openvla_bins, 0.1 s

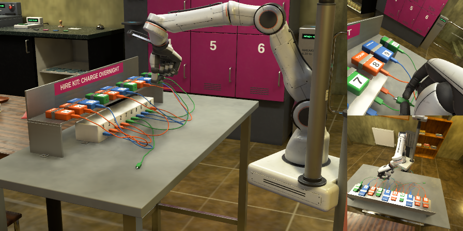R -66 -131 1977, -14 93 33, 39 -26 89, 0, tips 23 53 154, 26 81 158, 9 64 88, -14 61 79, -32 60 72. Base. Camera 1401, 0 -96 -28

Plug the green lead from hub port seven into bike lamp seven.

119 135 135 128 128 128 0 128 128 128 128 128 128 128 128 128 128 128 128 128 128 128 128 128 128
